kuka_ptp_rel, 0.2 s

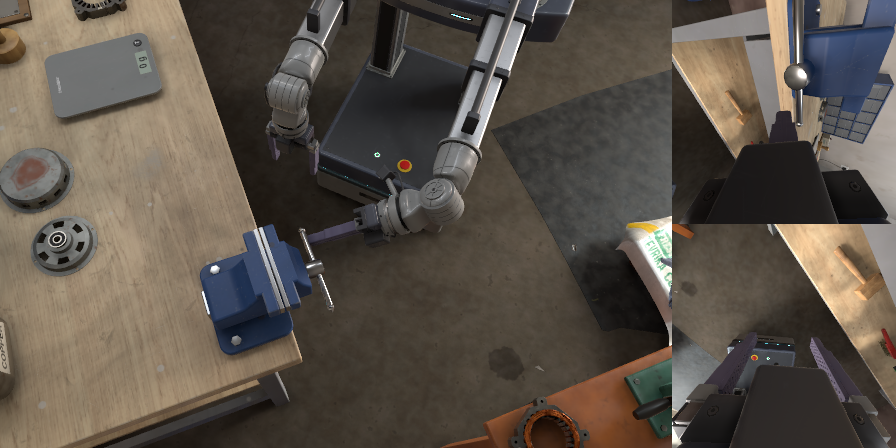R joints -5 68 97 0 -90 5, 613 -124 789, 0 0 -100, 0 -100 0, 80. L joints 3 113 138 58 -66 22, 805 19 911, 44 -76 -49, 35 -35 87, 0. Torso joints 538. Camera 1146 194 1834, -38 -15 -91, -41 91 2

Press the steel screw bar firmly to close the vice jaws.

L: PTP_REL {A1 1.72, A2 -7.9, A3 -8.0, A4 -0.51, A5 -1.64, A6 -0.45}
L: GRIP(40.0)
